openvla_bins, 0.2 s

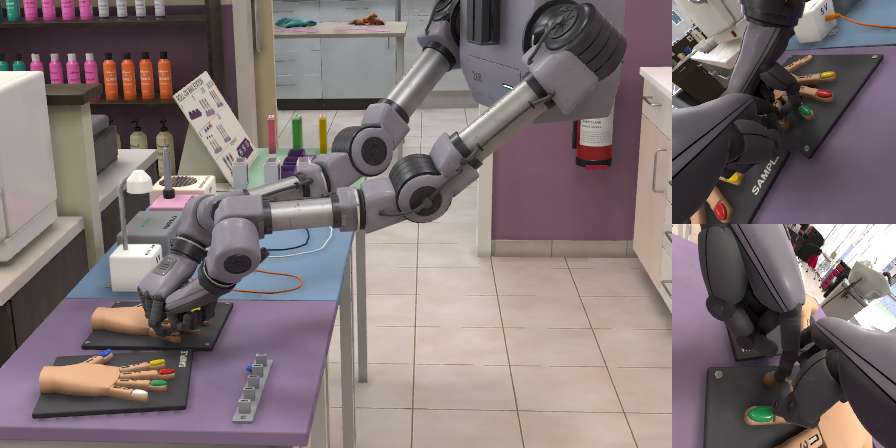R -294 195 1796, -1 97 24, -66 18 -73, 2, tips 15 33 109, 22 56 110, 5 45 63, -12 42 56, -28 40 51. L -232 198 1749, 5 92 38, 86 15 -48, 0, tips 27 -83 88, 27 -113 120, 5 -41 64, -11 -37 59, -27 -37 55. Base. Camera 739, -2 -95 -30

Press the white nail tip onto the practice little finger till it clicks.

129 129 129 128 128 128 1 128 128 128 128 128 128 128 128 128 128 128 128 128 128 128 129 129 128 127 128 126 0 128 128 128 128 128 128 128 128 128 128 128 128 128 128 128 128 128 128
